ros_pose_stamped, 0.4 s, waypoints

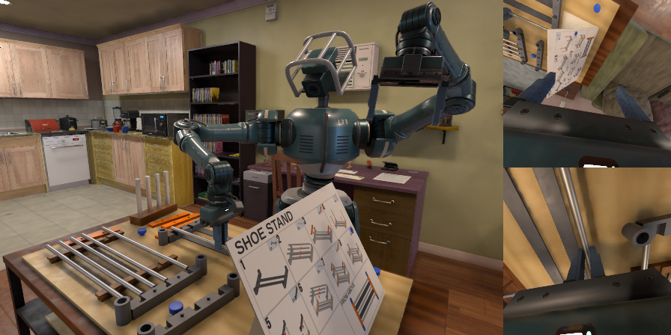R 452 -317 57, 0 1 -100, 87 -49 0, 11. L 557 100 420, 29 -18 -94, 35 93 -7, 110. Base. Camera 1194 -138 436, -97 -12 -20, -12 99 0
right_pose: {position: {x: 0.4518, y: -0.3170, z: 0.0565}, orientation: {x: -0.864, y: -0.504, z: -0.003, w: 0.002}}
right_gripper: {position: 0.0110}
left_pose: {position: {x: 0.5573, y: 0.0996, z: 0.4204}, orientation: {x: 0.171, y: 0.970, z: -0.065, w: 0.160}}
left_gripper: {position: 0.1100}
base: {forward: 0.0000, left: 0.0000, turn_left: 0.000}

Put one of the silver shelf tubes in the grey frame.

right_pose: {position: {x: 0.4517, y: -0.3167, z: 0.0381}, orientation: {x: -0.864, y: -0.504, z: -0.004, w: 0.002}}
right_gripper: {position: 0.0000}
base: {forward: 0.0000, left: 0.0001, turn_left: 0.000}
